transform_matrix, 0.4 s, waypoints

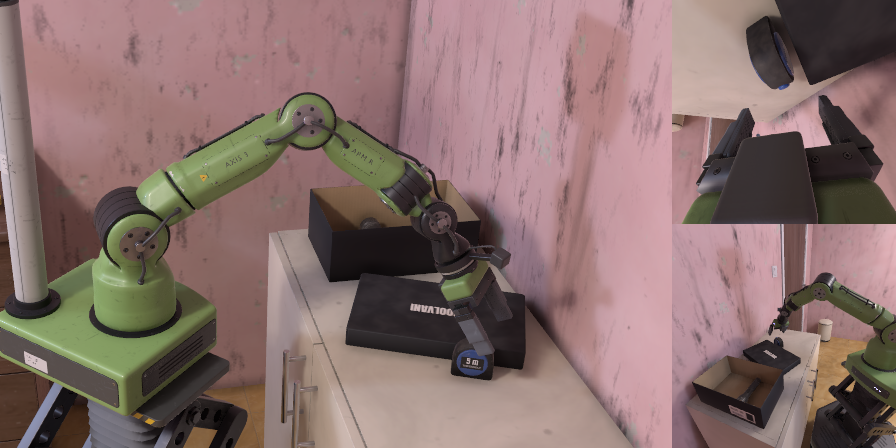R 334 -511 883, 11 -54 -83, 99 9 8, 94. Camera -986 -923 1799, 77 42 -48, 51 -86 5
matrix: -0.038 0.993 0.115 0.334 0.836 0.094 -0.541 -0.511 -0.548 0.075 -0.833 0.883; gripper: 0.094

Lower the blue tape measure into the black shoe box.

matrix: 0.363 0.932 -0.004 0.332 0.856 -0.335 -0.395 -0.503 -0.369 0.140 -0.919 0.883
